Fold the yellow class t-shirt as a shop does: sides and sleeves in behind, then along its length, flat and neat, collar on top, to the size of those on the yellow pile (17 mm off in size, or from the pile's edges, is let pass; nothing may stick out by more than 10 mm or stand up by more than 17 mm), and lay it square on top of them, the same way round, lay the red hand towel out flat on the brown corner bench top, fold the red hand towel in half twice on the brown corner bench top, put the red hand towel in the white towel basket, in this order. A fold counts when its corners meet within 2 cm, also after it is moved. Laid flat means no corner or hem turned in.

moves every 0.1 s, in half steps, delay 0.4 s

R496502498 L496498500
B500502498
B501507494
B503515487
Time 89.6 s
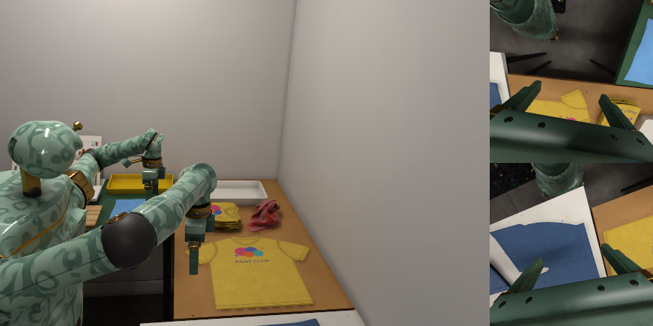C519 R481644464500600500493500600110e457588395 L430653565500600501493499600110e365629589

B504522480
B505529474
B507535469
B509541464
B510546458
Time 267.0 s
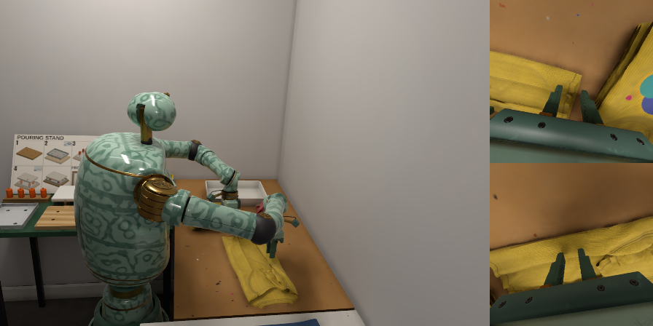C519 R540709577500600500530500404026e524641508 L497702614503599490471510595035e451640674

R488488543496500498500
R490492529496500498500
R496496513
R498498504
hold
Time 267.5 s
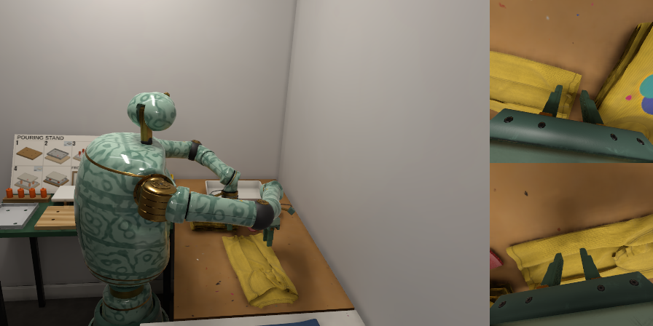C519 R537704590501600495530495405033e523637523 L497702614503599490471510595035e451640674

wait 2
L502500496 B500500502
L504500491500502500500 B500500506
L505498485500504500500 B501500510
L508498479500506500500 B501500514
L512500477498508499500 B501500517
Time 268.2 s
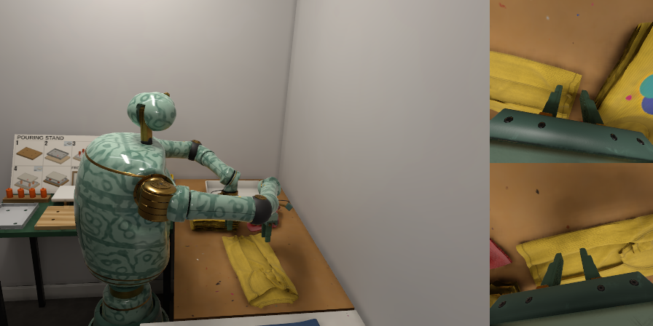C519 R536703594501600493530493405033e522636528 L497702614503599490471510595035e451640674

L513500473498508499500 B501500519
L514498471500508500500 B501501520
L514498471500508500500 B500501521
L514498471500508500500 B501500521
L513498473500508500500 B501500519
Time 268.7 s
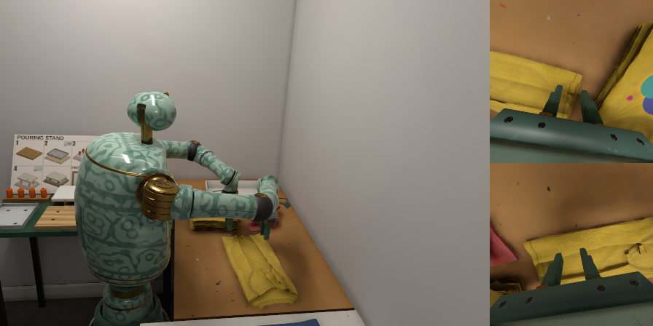C519 R534703601502600493534493406033e523637534 L498703614503599490471511595035e449640673

L512500475501508498500 B501500517
L510500480 B500500514
L505498485500504500500 B500500511
L503498490 B500500507
hold
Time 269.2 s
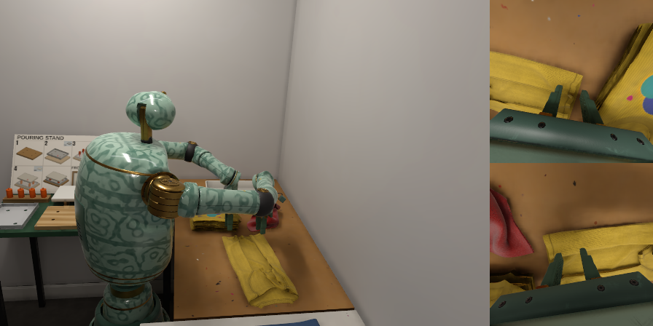C519 R531703610502600493541493409033e524636542 L498702614503599490471510595035e447640671

hold
hold
R498502504500502500500 L500502500
R499506506500504500500 L499506502
R498512513498508499500 L500512504
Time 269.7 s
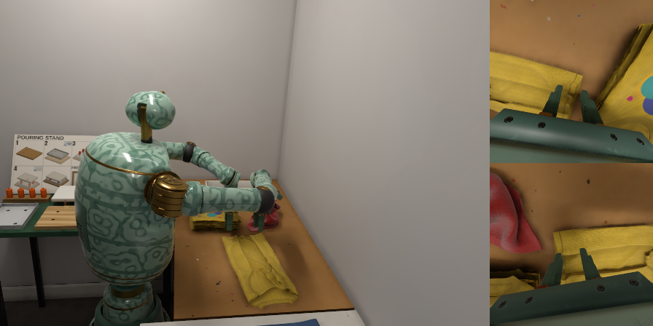C519 R529703614502600493544493410033e525636546 L497703614503599490471510595035e446641669

R496516516498510499500 L499516506
R496520521499512497500 L498520508500502500500
R498522521499512497500 L500522509
R499522520499512497500 L501524507
R497522519500510500500 L500524504
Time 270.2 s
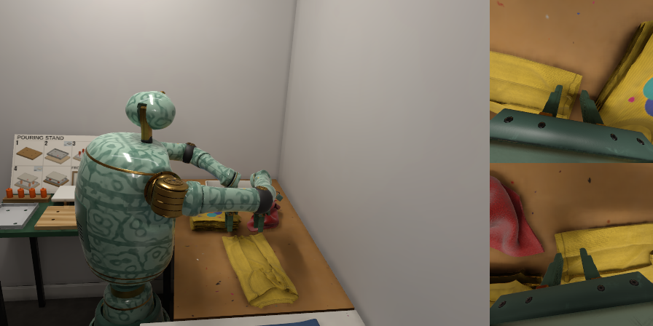C519 R529705616502600492540492409033e524637548 L498704615503599490471510595035e445642669

R497522514500508500500 L500522504
R498518508501506498500 L501518503
R500516504 L499516502
R499516502 L498514499
R498514499 L500514500
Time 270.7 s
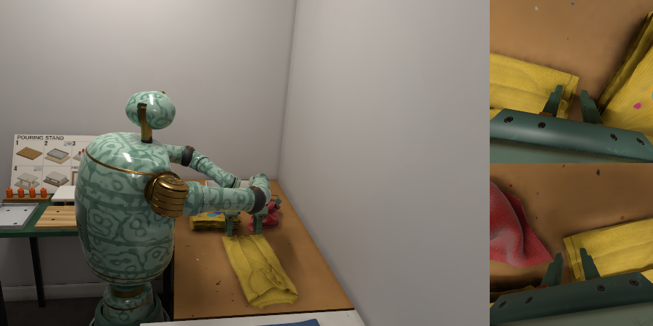C519 R528711621502600491530491405033e518641555 L498711617503599490472510595035e444646669

R498510499 L501512498
R500508500 L498508499
R500506500 L498506499
R498506499 L498506499
L500504500
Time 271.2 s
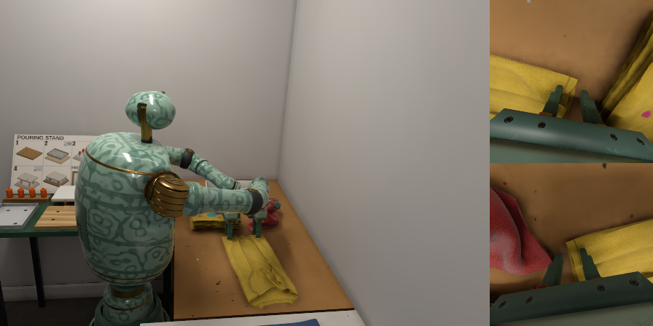C519 R528716622503600491528491404033e516644557 L498715617503599490472510595035e443648669

R500504500 L500504500
hold
L500506500
hold
hold
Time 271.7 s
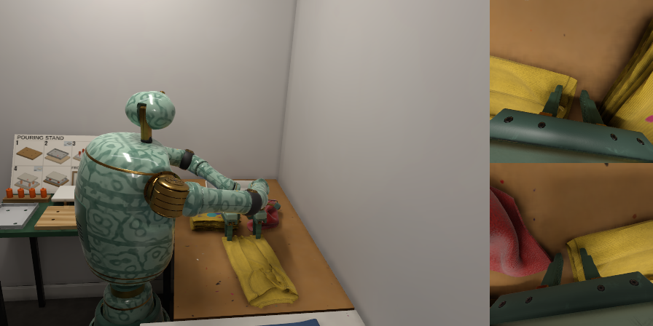C519 R528717622503600491528491404033e516645557 L498717617503600490472510595035e443649668

R501504498496500500496 L499506497498500499495
R500504496494500499492 L500506496495500497491
R501506494494500499500 L501504494492500498500
R501506494494500499496 L501504494492500498494
R502506492492500498500 L502506492492500498500
R503506490492500498494 L504504493492500498496
R504506488492500498500 L504506493492500498500
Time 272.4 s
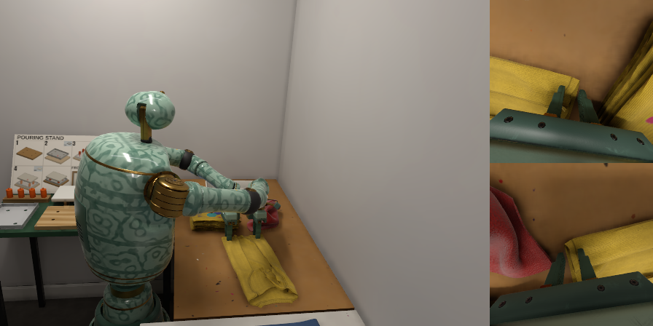C519 R528717622504599489528488405025e514644559 L498717617504599489472512595026e442650669

R503506490492500498496 L504504491492500498495
R503506490492500498500 L504504491490500497500
R504506491492500498496 L504504491492500498496
R504506488492500498500 L504504491493502496500
R504504488493500496497 L502504492495502497497
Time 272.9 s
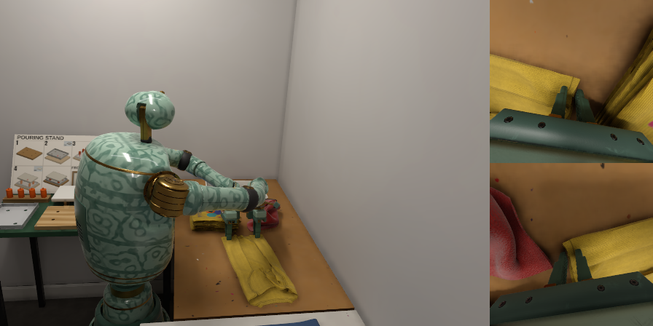C519 R528717621505598483528482406014e512644562 L498717616505598483472518594013e441652670

R505504489 L501504494
R504506493 L500504496499500502503
hold
L501506498500500500500
L501504498
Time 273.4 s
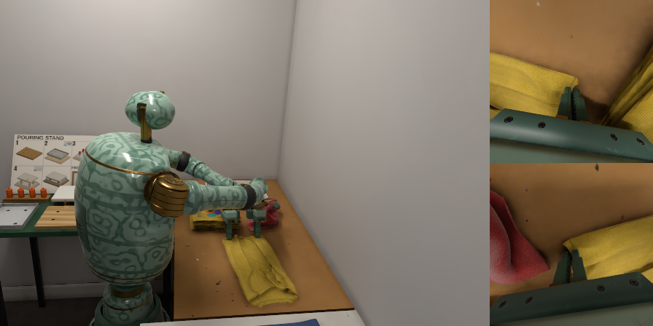C519 R529717620507597477528476407006e511643564 L499716614507597477473524593004e439653670

R502504496
hold
hold
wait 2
L501502498500500500495
hold
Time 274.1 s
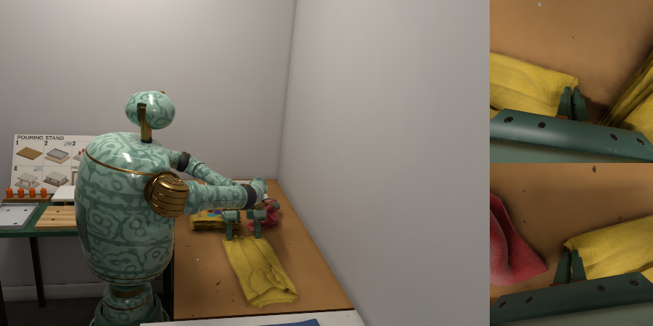C519 R529717619507597477528476407006e511643564 L499717614507597477473524593005e439653670

hold
L500502500
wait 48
R502502496
L501500498
R500498496 L501496498
R501494494 L500492496
R502490492 L501488494
R501486494 L501484494
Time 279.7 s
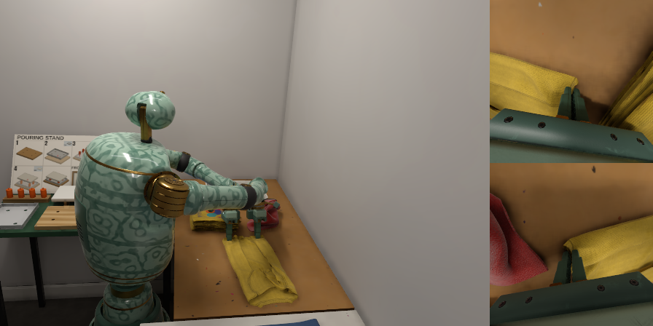C519 R529717619507597477528476407006e511643564 L499717614507597477473524593004e439653670

R501482494 L501482494
R501480494502500501495 L501480494
R502476492504500502500 L502478492
R502474487505500503500 L503474490
R503470486507500504500 L502470487
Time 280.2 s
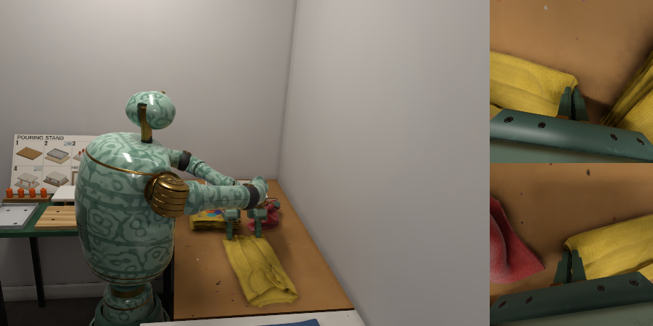C519 R529715618507597477527476407005e513642562 L499714613507597477473524593004e440652670

R503470486508500502500 L503468486
R504470484508500502500 L504468484
R504470482508500502500 L503470481
R505468480509502504500 L504470479502500501500
R504468478509500504500 L504468478504500502500
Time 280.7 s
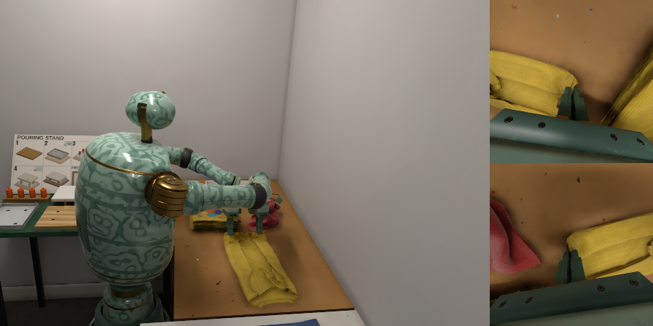C519 R530707615506598483528482406004e520637554 L500706610507597477473524593004e443647670

R506468474512500504500 L506468474506500501500
R507468472512500504500 L505468471505500503500
R507468472512500504500 L505468471505502503500
R507466472512500504500 L507466472505502503500
R506468470512500504500 L506468470506500501500
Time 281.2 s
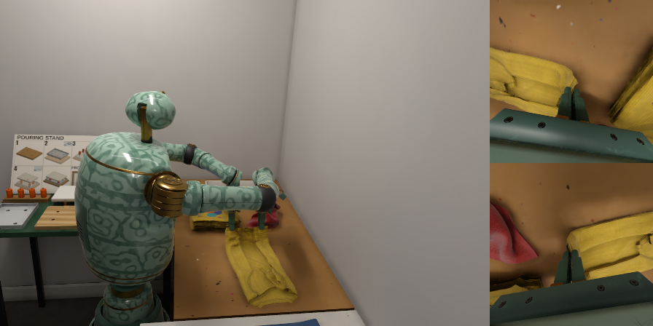C519 R532698609503600492528491404004e527633542 L502698604507598479472522594004e449641666

R507466468512500504500 L507466468506500501500
R507466468512500504500 L505466467508500502500
R508466466512500504500 L506464465508500502500
R509466464512500504500 L509466464508500502500
R509466464511500505500 L509468464507500504500
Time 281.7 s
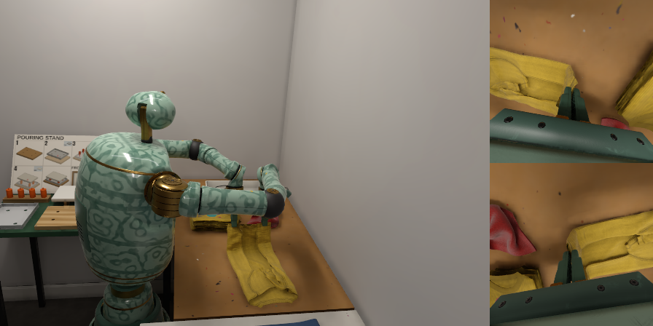C519 R534691602500600502528501404004e531631530 L504690597505599484472517595004e455634661

R510468467511500505500 L506470465507500504500e524474456
R509472469512500504500 L506470465508502502500e519476458
R507474468510498503500e498504454 L507474468508502502500e518476455
R507476468508498502500 L507476468508500502500
R507480468507500504500 L507478468508500502500
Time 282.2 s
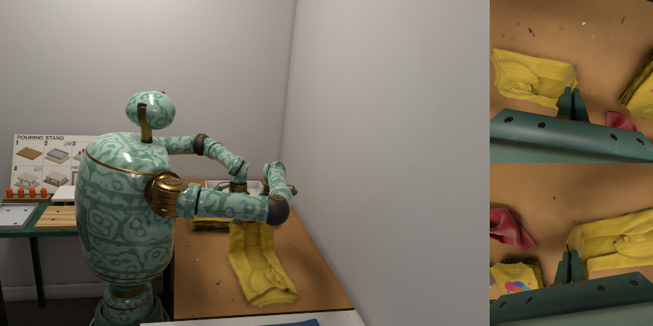C519 R537681592496599513527514405004e534629512 L506680587502600492472508596004e463624649

R509478469507500504500 L507478468508500502500
R509480469506500501500 L504480469506500501500
R507482472506500501500 L505482471506500501500
R504486478 L504486478505500503500
R504490484504500502500 L504492484504500502500
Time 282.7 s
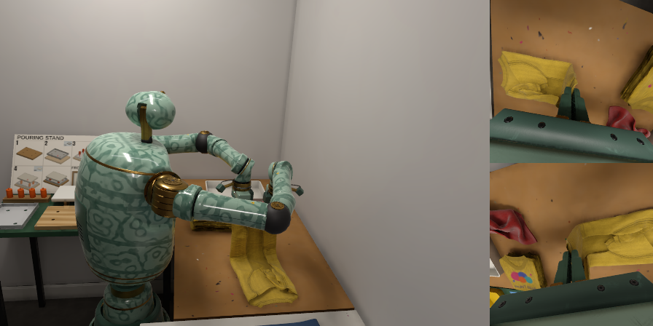C519 R539674583494598521528522406004e533629501 L509674578500600499472501596004e467617637

R502492492 L502494492
hold
hold
L498500499
hold
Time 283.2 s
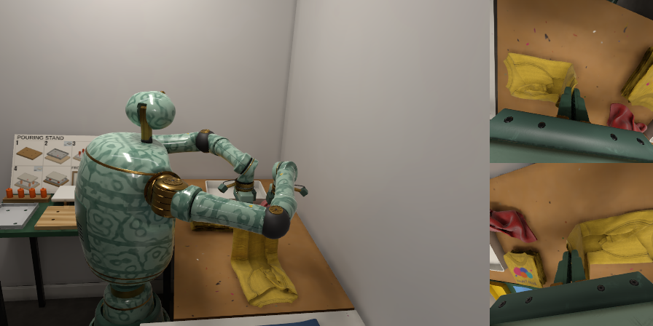C519 R541671578493597525527526407004e532628494 L511671573499600503472497596004e469614629

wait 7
R498500504 L498498504 B500500499
R496500507 L497498505 B500499497
R496498512502498501500 L497500510502498501500 B500499495
R497498514502496501500 L496500512502496501500 B499499494
R496498518501496498500 L496498516 B499499492
R493498523501496498500 L495498520500496500500 B499498490
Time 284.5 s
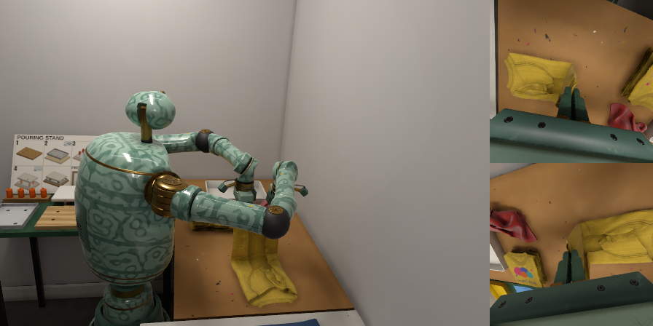C519 R541671578493597525527526407004e532628494 L511670573499600503472497596004e469614629

R494500526500496500500 L494500521500494500500 B500498488
R494500530500494500500 L495500524502494501500 B499497486
R494498535500494500500 L496498527502494501500 B499497485
R491498536502494501500 L492498530500494500500 B499497484
R489498539503492499500 L491498531500494500500 B499497482
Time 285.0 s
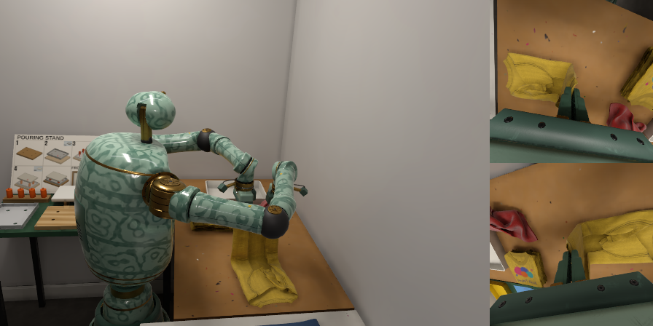C519 R541671578493597525527526407004e531628494 L510670573499600503471497596004e471613630

R489500544501492498500 L494500535500492500500 B499497481
R489498544500492500500 L493500537502492501500 B499497480
R490498547500492500500 L492498538502492501500 B499496479
R489498548501492498500 L491498540502492501500e488500539 B498496478
R489498550503492499500 L491500540500490500500e489506541 B498496478
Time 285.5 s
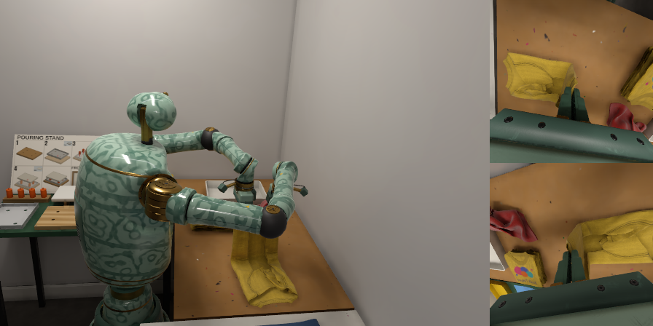C519 R541671579493597525528526408004e529628495 L511670573499600503471497596004e474612632

R488498552502490501500 L489500544500490500500 B498496477
R487500554500490500500 L491498545502490501500 B499495476
R487498554501490498500 L492498543502490501500 B499495476
R488498552501490498500 L490500542502490501500 B498496476
R487498554500490500500 L489500544502490501500 B498496476
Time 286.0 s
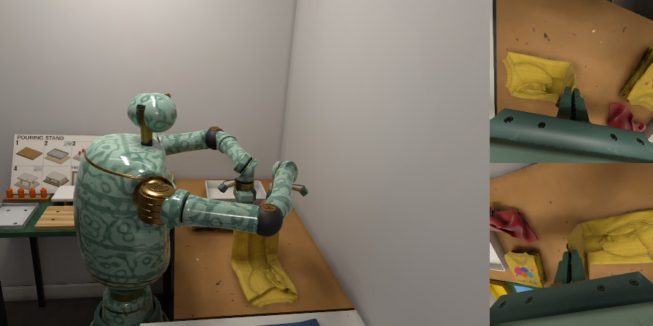C519 R541671579493597525528526408004e526628496 L510671574499600503471497596004e478612635

R486498556500492500500 L489498546500492500500 B499496476
R489500555502492501500 L491498545500490500500 B499496476
R489500553503490499500 L492500543502490501500 B498496476
R488498552501490498500 L490500542502490501500 B498495476
R487496549500490500500 L489498539500492500500 B499495477
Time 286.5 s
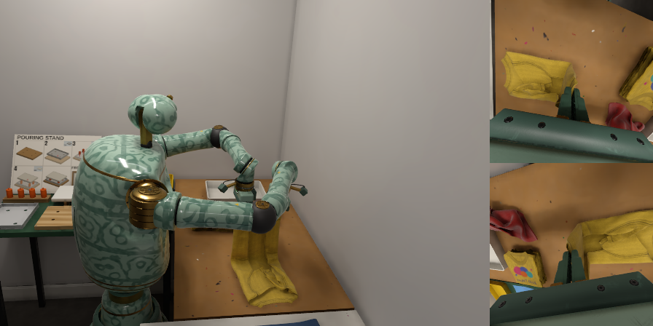C519 R540671579493597524528526407004e521626497 L510670574499600503471497596004e483610637

R489498548502492501500 L491498540500492500500 B499496478
R490500547503492499500 L494500539502492501500 B498497479
R489498544501492498500 L493498537502492501500 B498497480
R489498541500492500500 L490498533501492498500e486502529 B499496482
R492498538500494500500 L491500531501492498500e486504529 B499496483
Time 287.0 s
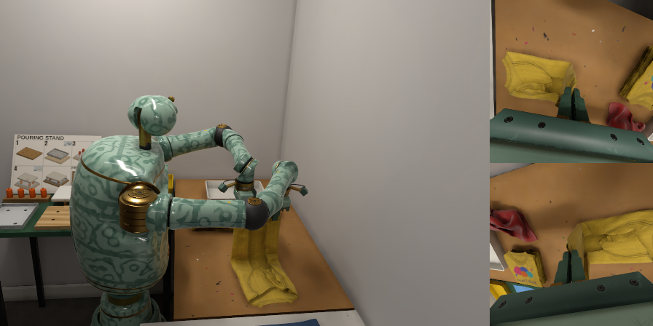C519 R541671579492597525528526408004e517625499 L510670573499600503472497596004e486609638

R493500537500494500500 L494500530502494501500e488502525 B499497484
R493498532501494498500 L493500528502494501500 B499498485
R492498530501496498500 L495498524 B499498487
R494498526500496500500 L496498521500496500500 B499498488
R494500521500496500500 L496500518500496500500 B500498490
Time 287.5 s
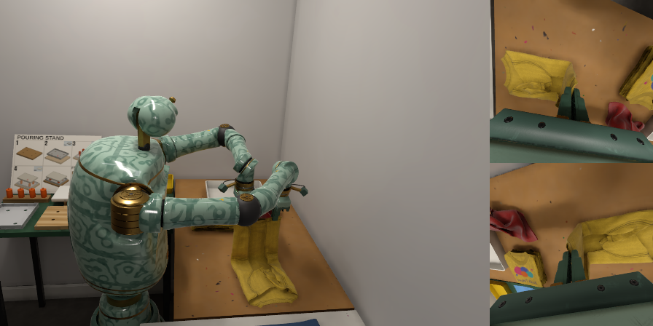C519 R541671579492597525528526407004e511624501 L510671574499600503471497596004e488609639

R496500518502496501500 L495500515500496500500 B500498492
R497500514 L497498510 B500499494
R497498510 L496498507502498501500 B499499495
L497498505
R497498501
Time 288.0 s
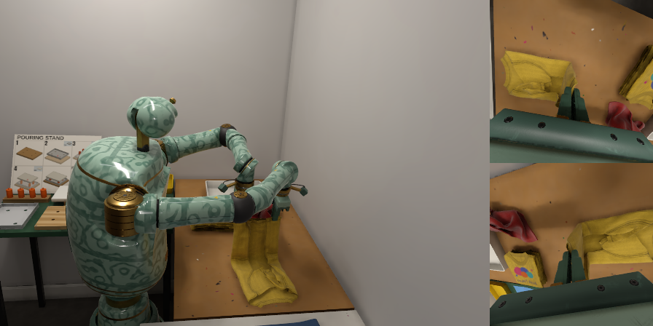C519 R541671579493597525528526407004e507623504 L511671574499600503471497596004e489609639

hold
R500500500500498500500
hold
hold
hold
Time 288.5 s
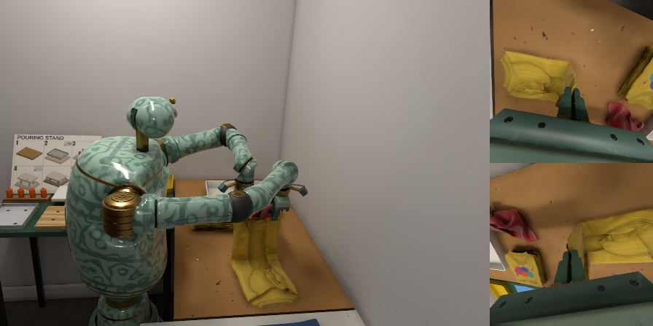C519 R540671579493596525527526407004e505623504 L510670574499600504471496596004e490609639

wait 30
R501498494 L501498494
R502498487 L502498487502500501500
R505496476 L505498476504500502500
R508494470 L509496469506500501500
R510494462500502500500 L512496463506502501500
R509496460 L511496461506502501500
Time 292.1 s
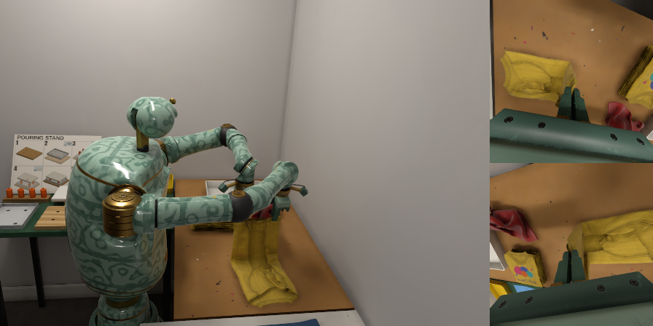C519 R541671578492597525528526408004e506623503 L511670573499600504471496596004e490609638

R511496459 L510498458506500501500
R511496459 L509498460507500504500
R511500461 L510500462507500504500
R510504462 L510504462506500501500
R509508464502500501500 L508508462506500501500
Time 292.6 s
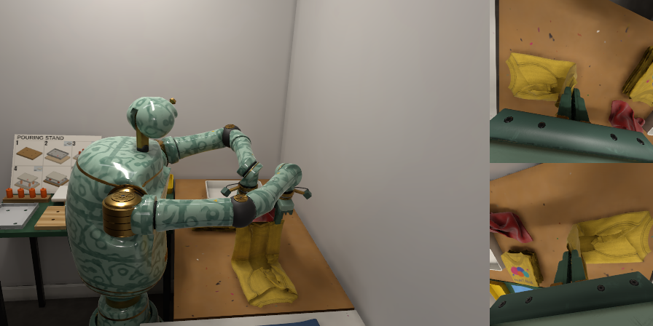C519 R543670570493597525527526407004e508623496 L513670565498600509472491596004e494606628

R509512464 L506512461506500501500
R510514462502500501500 L508514462506500501500
R509516464 L509516464e507518454
R507516468 L507518468502500501500e506522461
R509516469 L506518470e504520464
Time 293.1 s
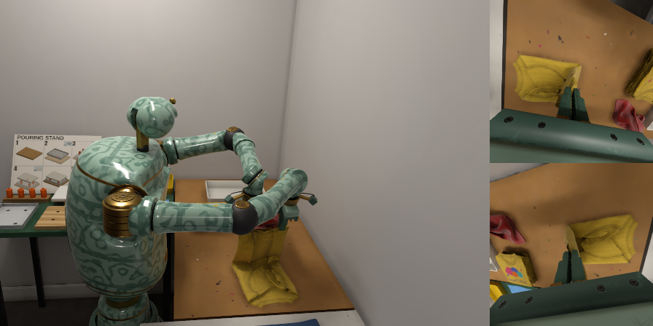C519 R546671560493596525527527407004e509623487 L517670555495599515472484595004e498605613

R508518470 L506518470502500501500
R505518471 L506518470
R507520472 L505520471
R509522473 L504522473
R506524474 L503524475
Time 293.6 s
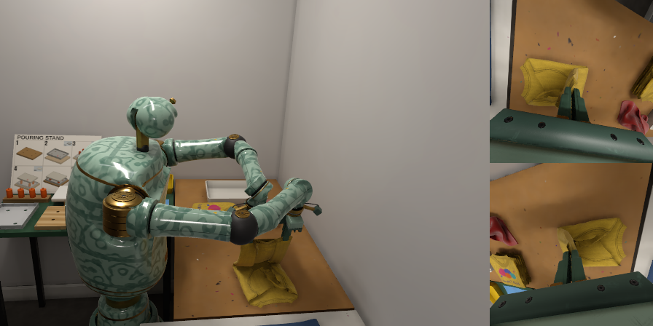C519 R549676550492596526527527408004e509626479 L520675545494598519472480594004e500609601

R505524476 L504524478
R505526476 L503526477
R507528477 L505530476
R507532477 L506534474
R505536476 L503534475
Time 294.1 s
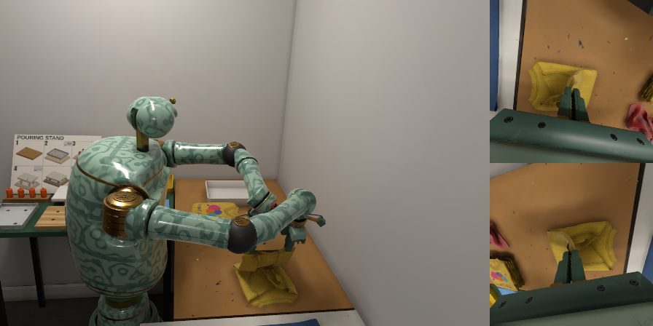C519 R551682543492596526527527408004e508629473 L522681538494598519472480594004e500614592

R504534478498500499500 L503534477
R505530480 L503530481
R504522487 L502522487
R502514492 L502516492
R499506497
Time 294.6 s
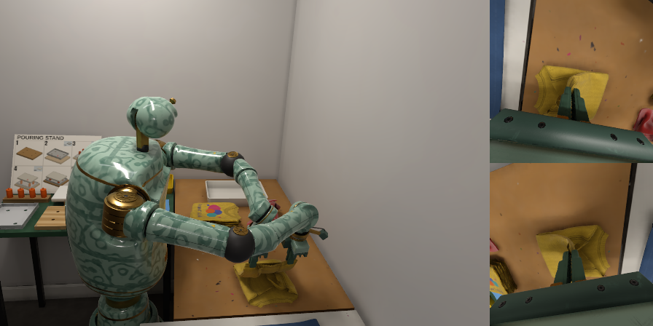C519 R553690536492596526527527408004e507634470 L524690531494598520472480594004e499621584

L498500499502500501500
hold
hold
hold
hold
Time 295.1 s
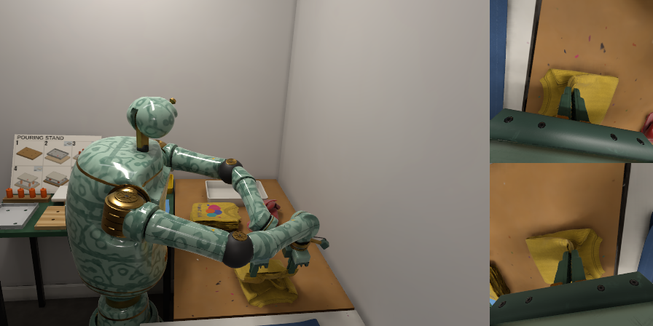C519 R554696533492596525527526407004e507636469 L525695528494598520472480594004e497626580

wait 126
R500500500 L500500500
R500504496 L503504495496500498500
R502508492504500500500 L507508490490500497500
R503514486508500502500 L512516484486500497500
R504518484508500502500 L516520481482498496500
R504522484506500501500 L514522480485498495500
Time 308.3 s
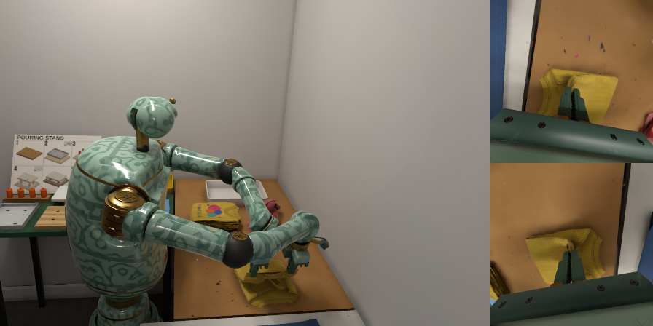C519 R554696533492596525527526407004e507637468 L525696527495598519472480594004e497626579

R501520485506500501500 L512522481488500496500
R502518487 L507520486493500496500
R502518487 L502516487
R502516492 L500516491
R501516494 L499516493
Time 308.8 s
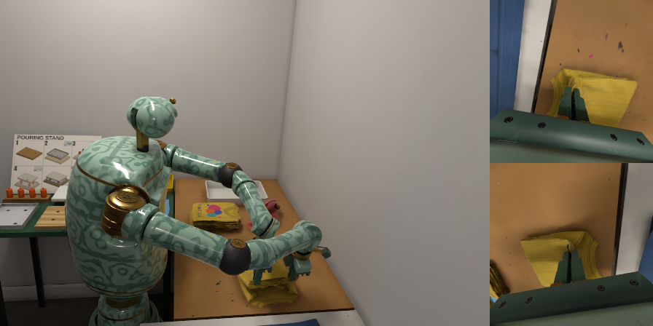C519 R555701529491595530527532409004e505640466 L528701523497600507472492596004e498630581

R500516496 L502514496
R500514496 L502514496
R501514498 L499516497
R500516500 L498516499
R499516502 L499516502
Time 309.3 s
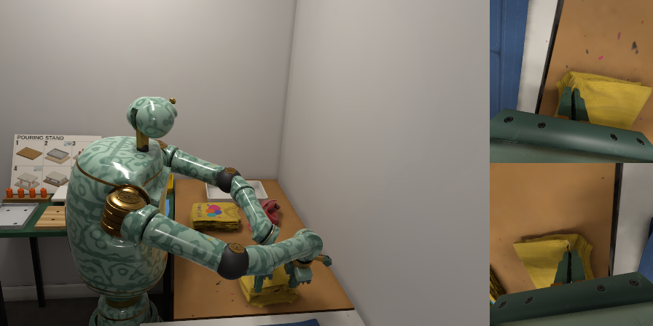C519 R556706526491594531527533409004e505642465 L529706521499600505472495596004e496634579

R499514502 L499514502
R497512501 L497512501
R497508501 L498508499
hold
hold
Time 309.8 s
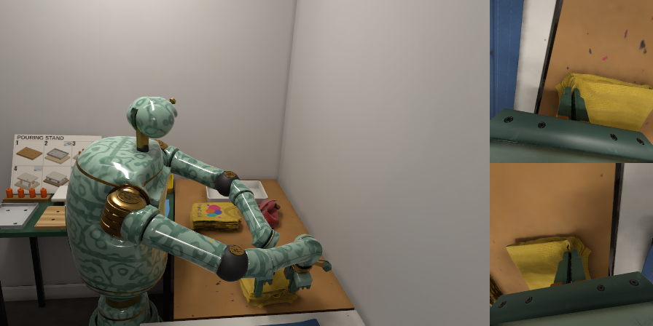C519 R556710526491595531527533409004e504645466 L530710520499600505472495596004e495637577

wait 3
R501500498500500500510 L501500498500500500510
R500502496500500500511 L500500496500500500511
R501502494497500501500 L499500493497500501500
R502502492494500499507 L502498492494500499507
R502500492493500496500 L502498492492500498500
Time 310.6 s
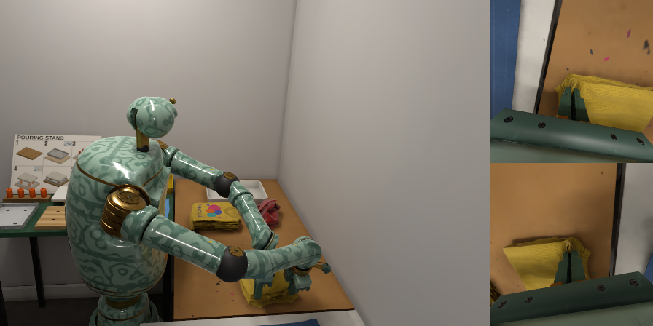C519 R556712526491595531527533409004e504646466 L530712520499600505472495596004e495638577

R502502492491500496500 L502500492493500496500
R501502489488500496500 L503502490490500497500
R503502490486500497500 L503502490487500496500
R503502490484500496500 L502502492485498495500
R503504490485500495500 L503504490485498495500
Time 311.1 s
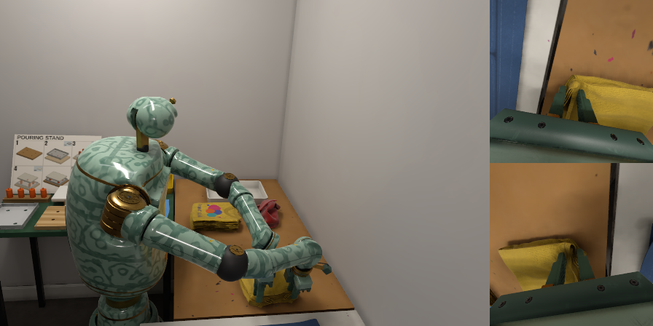C519 R556713524492596528527529408022e504645466 L530712519499600501472498596022e495639577

R501506489485500495500 L502504487484500496500
R501506489484500496500 L501506489486500497500
R502506492490500497500 L502508492
R503506495 L500508496
R500508496 L500506496
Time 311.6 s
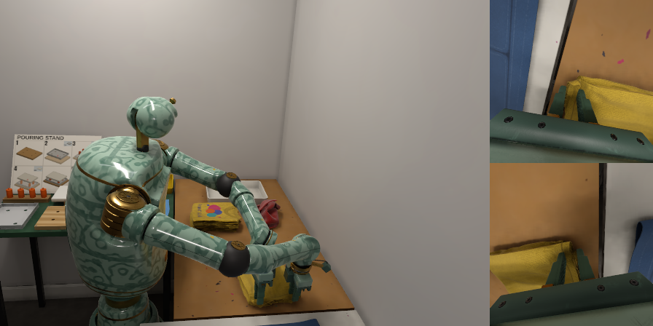C519 R557714522496599516528516405022e505643468 L531713516503599490472511595022e496640582

L500504500
R497502501 L499504502498500499500
R498500499 L500502500
R498492499 L500496500
R500482500 L500486500
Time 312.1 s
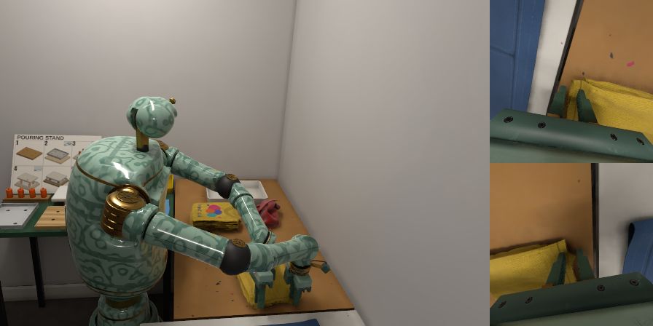C519 R558716520498600509528509404022e505643470 L531715514504599484472517595022e496642584

R499472502 L499474502
R498466504 L498466504
R496460507 L496460507
R496458512 L496458512
R494460517 L496460518
